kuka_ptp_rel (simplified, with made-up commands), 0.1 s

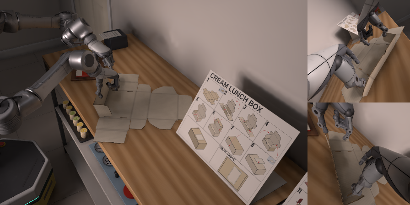R joints 72 41 -56 98 67 -67 24, 718 -41 99, 0 0 -100, 71 71 0, 44, tips 12 8 132, 16 90 132, 7 47 80, -11 44 71. L joints 60 52 -52 120 45 -69 50, 673 109 112, 18 -7 -98, -87 46 -19, 33, tips 13 -16 133, 17 -85 135, 7 -47 79, -10 -43 70. Torso joints 578. Base. Camera 1030 -1174 920, -8 79 -60, 99 10 0

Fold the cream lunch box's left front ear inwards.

R: PTP_REL {A1 -0.01, A2 -0.69, A3 0.07, A4 -1.58, A5 2.12, A6 0.77, A7 -4.32}
R: GRIP(56.6)
R: SET_thumb({thumb_x -0.5, thumb_y -3.2, thumb_z 0.1})
R: SET_index({index_x 0.1, index_y 5.3, index_z 0.3})
L: PTP_REL {A1 -1.52, A2 0.42, A3 0.27, A4 2.49, A5 -3.69, A6 -2.80, A7 4.37}
L: GRIP(22.4)
L: SET_thumb({thumb_x 0.1, thumb_y 4.7, thumb_z -0.6})
L: SET_index({index_x 0.0, index_y -4.7, index_z -0.4})
